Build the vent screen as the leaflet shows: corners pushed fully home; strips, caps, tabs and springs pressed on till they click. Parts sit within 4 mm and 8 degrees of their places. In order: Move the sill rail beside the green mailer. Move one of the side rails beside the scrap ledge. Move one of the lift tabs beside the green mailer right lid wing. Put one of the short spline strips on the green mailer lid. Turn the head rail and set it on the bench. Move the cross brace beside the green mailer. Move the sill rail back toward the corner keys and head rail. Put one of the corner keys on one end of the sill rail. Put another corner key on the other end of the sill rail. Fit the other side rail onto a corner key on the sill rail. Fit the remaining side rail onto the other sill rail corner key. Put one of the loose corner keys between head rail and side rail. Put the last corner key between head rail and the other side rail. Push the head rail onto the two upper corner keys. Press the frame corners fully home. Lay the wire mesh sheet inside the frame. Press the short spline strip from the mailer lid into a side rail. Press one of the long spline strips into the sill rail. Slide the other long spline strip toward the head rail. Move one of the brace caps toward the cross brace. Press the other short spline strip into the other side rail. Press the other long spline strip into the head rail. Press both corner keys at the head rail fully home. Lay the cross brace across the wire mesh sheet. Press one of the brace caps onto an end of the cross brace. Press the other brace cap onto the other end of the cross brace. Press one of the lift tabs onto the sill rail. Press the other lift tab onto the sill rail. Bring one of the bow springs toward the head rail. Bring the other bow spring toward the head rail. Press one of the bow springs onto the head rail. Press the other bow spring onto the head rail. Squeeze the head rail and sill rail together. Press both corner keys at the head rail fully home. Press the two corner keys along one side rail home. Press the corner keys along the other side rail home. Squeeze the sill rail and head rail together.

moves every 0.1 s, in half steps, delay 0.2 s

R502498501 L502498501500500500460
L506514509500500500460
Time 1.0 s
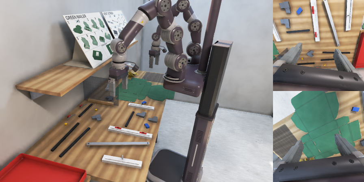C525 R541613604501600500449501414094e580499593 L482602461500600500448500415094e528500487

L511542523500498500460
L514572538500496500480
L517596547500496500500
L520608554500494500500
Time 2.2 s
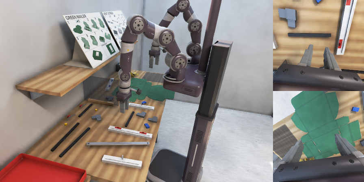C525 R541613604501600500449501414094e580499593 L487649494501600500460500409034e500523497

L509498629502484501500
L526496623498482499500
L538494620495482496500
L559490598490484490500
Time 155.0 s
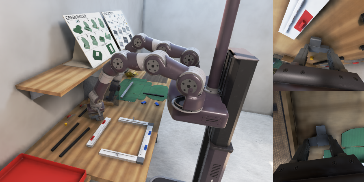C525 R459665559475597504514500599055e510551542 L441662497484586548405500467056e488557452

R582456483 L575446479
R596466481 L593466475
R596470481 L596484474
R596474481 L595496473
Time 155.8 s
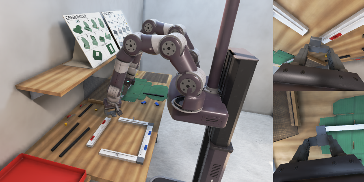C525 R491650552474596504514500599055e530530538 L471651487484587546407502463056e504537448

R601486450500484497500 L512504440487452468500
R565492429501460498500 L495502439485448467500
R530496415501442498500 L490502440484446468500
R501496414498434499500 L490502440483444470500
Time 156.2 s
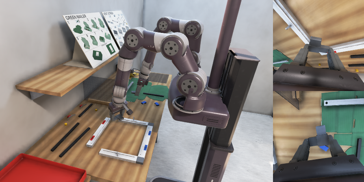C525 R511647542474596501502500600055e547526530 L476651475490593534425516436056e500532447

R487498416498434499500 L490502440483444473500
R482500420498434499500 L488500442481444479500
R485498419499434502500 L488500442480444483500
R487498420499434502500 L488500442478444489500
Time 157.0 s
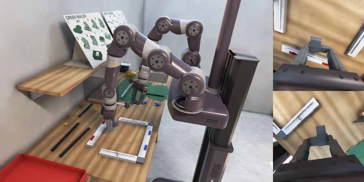C525 R506647510484597481421499562055e538525518 L471652451501600504499504400056e492529442

R440506443499442502500 L488498442473442503500
R409510478499464502500 L487498440474440508500
R386514510499484502500 L486498442477440515500
R377518528 L484498444479442519500
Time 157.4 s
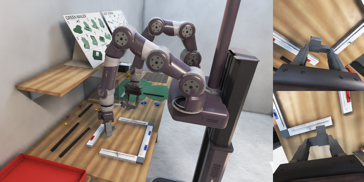C525 R491648499494597475404501527055e525528513 L467652437501599485545486412056e491530440

R387526531 L486496445478446523500
R416546523 L486494445480448527500
R448560514 L487496443480448530500
R475560507 L484496444480448530500
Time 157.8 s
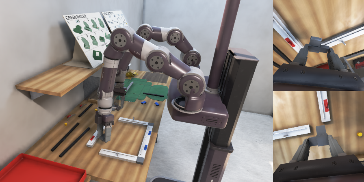C525 R471656505494597475403501526055e513539516 L463651426493595470577487438056e490531438

R493546502 L472496450479450529500
R500524500 L447496464480454527500
R502506501500500500500 L428504479485464524500
L425524497492480514500
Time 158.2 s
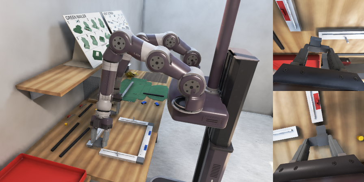C525 R469664505493597475403500526055e510549517 L457651417488589456594496465056e488535437

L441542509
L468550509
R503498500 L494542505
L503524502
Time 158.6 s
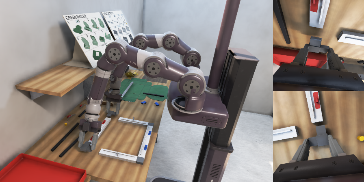C525 R469664505493597475403500526055e509549517 L445658417487587452597500474056e483547438

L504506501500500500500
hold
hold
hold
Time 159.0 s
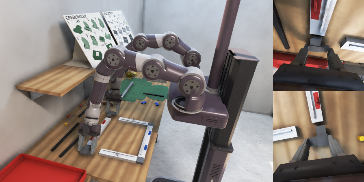C525 R469664505493597475403500526055e509549517 L445662417487587452597500474055e483550438

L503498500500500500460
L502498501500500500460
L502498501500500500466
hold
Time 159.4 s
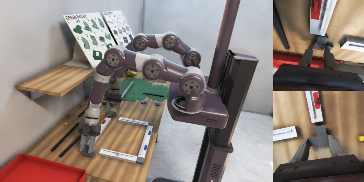C525 R469664505493597475403500526055e509549517 L445661418487587452597500474003e483550438

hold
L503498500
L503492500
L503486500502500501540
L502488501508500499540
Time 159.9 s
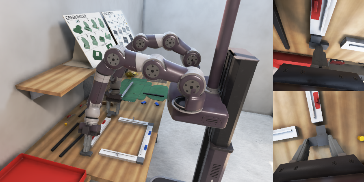C525 R469664505493597475403500526055e509549517 L445661418487587452597500474000e483550438

L503494502518500493540
L503498502527502490536
L505500504534502491500
L505500504537502490500
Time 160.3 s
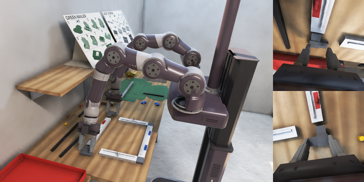C525 R469664505493597475403500526055e509549517 L445660418490592462596499473073e483546434

L505498504537502490500
L503496502534502491500
L503496502530502493500
L502496504525502493500
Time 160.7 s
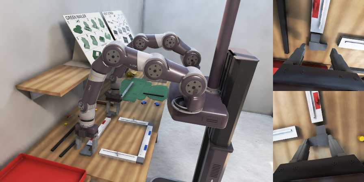C525 R469664505493597475403500526055e509549517 L446660419497599487596499472073e482543424

L502496504518500496500
L503498502510500497500
L504498501
hold
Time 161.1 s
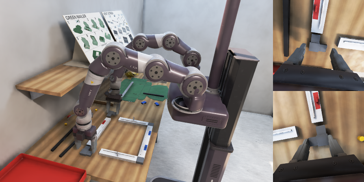C525 R469664505493597475403500526055e509549517 L446660419500600500596500471073e482543419

hold
L502512501
L503524500
L504528498
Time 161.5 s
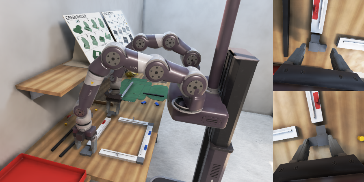C525 R469664505493597475403500526055e509549517 L446661419500600500596500471073e482544419

L501520498
L503512500
hold
hold
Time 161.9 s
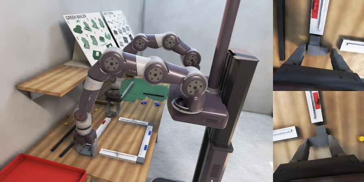C525 R469664505493597475403500526055e509549517 L446666419500600500596500471073e481548419

L502496501500498500460
L502496501500498500460
L502498501500500500460
L504498501500500500490
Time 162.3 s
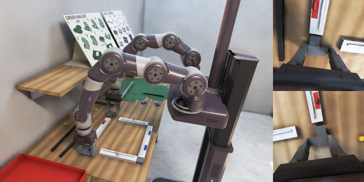C525 R469664505493597475403500526055e509549517 L446665419500600500596500472056e481548419

L504496501500500500490
L503492500500500500490
L502490501
L502492501
